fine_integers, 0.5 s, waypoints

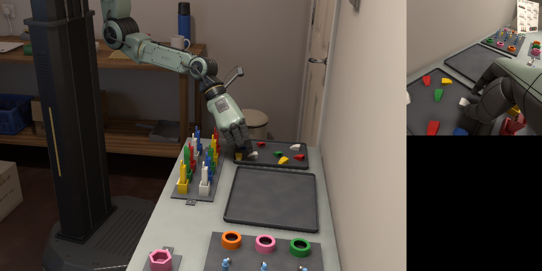R 603 -157 50, 40 19 -90, 44 -90 0, 14, tips 19 33 149, 20 79 151, 8 53 89, -13 48 80. Base. Camera 864 -1290 617, -30 85 -42, 94 34 1
60302,-15671,4975,-28875,-6696,-6726,1368,1932,3310,14872,2021,7917,15054,833,5259,8941,-1339,4837,7979,0,0,0

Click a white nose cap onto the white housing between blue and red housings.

62059,-14727,2994,-28774,-6925,-6709,1384,1945,3345,14878,1995,7888,15045,829,5267,8960,-1337,4838,7990,-1,0,0
